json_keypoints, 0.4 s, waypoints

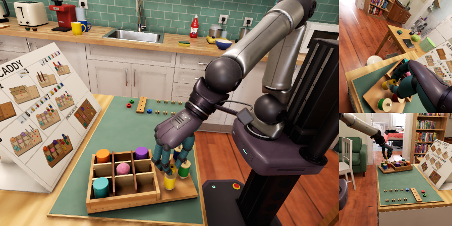R 478 294 959, 0 0 -100, 90 43 0, 13, tips 15 31 124, 24 59 125, 7 60 125, -10 43 56, -22 42 51. Base. Camera 551 626 1310, -13 -84 -52, -99 10 10
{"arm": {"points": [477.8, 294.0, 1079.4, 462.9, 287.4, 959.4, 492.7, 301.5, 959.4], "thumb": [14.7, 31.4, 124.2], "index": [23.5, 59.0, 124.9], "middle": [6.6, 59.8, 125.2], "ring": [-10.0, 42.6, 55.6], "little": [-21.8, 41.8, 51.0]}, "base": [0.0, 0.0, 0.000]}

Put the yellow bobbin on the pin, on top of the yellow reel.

{"arm": {"points": [477.7, 293.4, 1075.6, 468.7, 289.4, 955.6, 487.1, 298.1, 955.6], "thumb": [15.7, 43.8, 120.7], "index": [22.3, 52.3, 122.5], "middle": [6.0, 54.4, 123.0], "ring": [-10.2, 42.9, 55.3], "little": [-21.1, 40.8, 52.1]}, "base": [-0.4, -0.1, -0.001]}
